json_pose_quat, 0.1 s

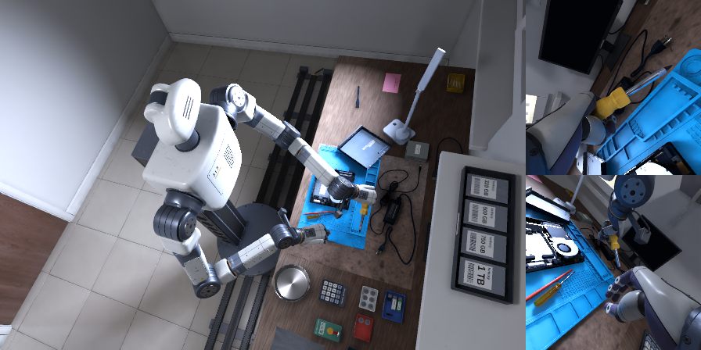R 445 -27 846, 22 13 -97, 85 47 25, 7, tips 15 36 125, 24 57 126, 6 57 125, -10 40 66, -21 39 59. L 589 173 840, 0 38 -93, -100 4 2, 0, tips 8 -55 114, 19 -33 95, 6 -38 67, -9 -34 61, -22 -36 56. Base. Camera 551 -374 2179, -28 37 -89, 94 30 -18
{"right": {"position": [0.445, -0.027, 0.846], "rotation": [0.062, 0.503, 0.855, 0.110], "gripper": 0.007, "thumb": [0.015, 0.036, 0.125], "index": [0.024, 0.057, 0.126], "middle": [0.006, 0.057, 0.125], "ring": [-0.010, 0.040, 0.066], "little": [-0.021, 0.039, 0.059]}, "left": {"position": [0.589, 0.173, 0.840], "rotation": [0.132, -0.680, 0.708, 0.139], "gripper": 0.000, "thumb": [0.008, -0.055, 0.114], "index": [0.019, -0.033, 0.095], "middle": [0.006, -0.038, 0.067], "ring": [-0.009, -0.034, 0.061], "little": [-0.022, -0.036, 0.056]}, "base": [0.000, 0.000, 0.000]}

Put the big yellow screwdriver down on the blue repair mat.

{"right": {"gripper": 0.006, "middle": [0.006, 0.058, 0.125], "little": [-0.021, 0.039, 0.060]}, "left": {"position": [0.589, 0.173, 0.831], "rotation": [0.132, -0.679, 0.709, 0.139], "thumb": [0.012, -0.076, 0.101], "index": [0.019, -0.031, 0.093], "middle": [0.008, -0.039, 0.058], "ring": [-0.009, -0.038, 0.056], "little": [-0.021, -0.040, 0.051]}}
